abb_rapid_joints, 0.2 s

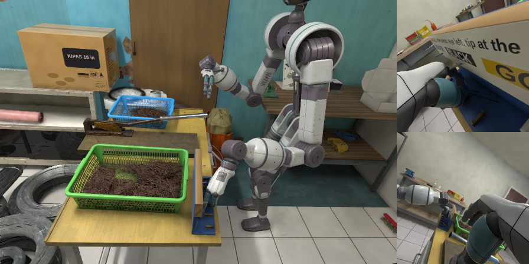R joints 18 14 -3 126 -98 86 137, 461 -29 245, 2 57 -82, 16 81 57, 86, tips 22 4 153, 30 111 155, 6 111 155. L joints 4 15 23 112 -12 -77 52, 484 591 13, 12 6 -99, -38 -92 -10, 0, tips 45 -96 117, 40 -136 150, 7 -50 80. Torso joints 535. Base. Camera 634 1310 816, -8 -85 -53, -100 5 8
T_ROB_R: MoveAbsJ [18.1,14.4,-2.9,126.2,-98.2,86.0,136.7], vmax, fine, tool0;
T_ROB_R: g_MoveTo 86.5;
T_ROB_R: Set_thumb [21.6,4.3,153.3];
T_ROB_R: Set_index [29.7,111.2,154.9];
T_ROB_R: Set_middle [5.9,111.2,154.5];
T_ROB_L: MoveAbsJ [4.2,15.1,23.4,111.9,-12.0,-76.6,52.2], vmax, fine, tool0;
T_ROB_L: g_MoveTo 0.0;
T_ROB_L: Set_thumb [44.8,-96.0,116.8];
T_ROB_L: Set_index [40.2,-136.2,149.5];
T_ROB_L: Set_middle [7.4,-50.3,79.8];
Set_torso [534.5];
Set_base [0.0,0.0,0.0];

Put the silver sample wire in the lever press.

T_ROB_R: g_MoveTo 86.9;
T_ROB_R: Set_thumb [21.7,3.9,153.3];
T_ROB_R: Set_index [29.7,111.0,154.8];
T_ROB_R: Set_middle [5.8,111.6,154.5];
T_ROB_L: MoveAbsJ [4.1,15.0,23.5,111.8,-11.9,-76.2,52.3], vmax, fine, tool0;
T_ROB_L: Set_thumb [44.8,-95.9,116.7];
T_ROB_L: Set_index [40.2,-136.4,149.6];
T_ROB_L: Set_middle [7.4,-50.3,79.7];
Set_base [0.0,0.1,0.0];
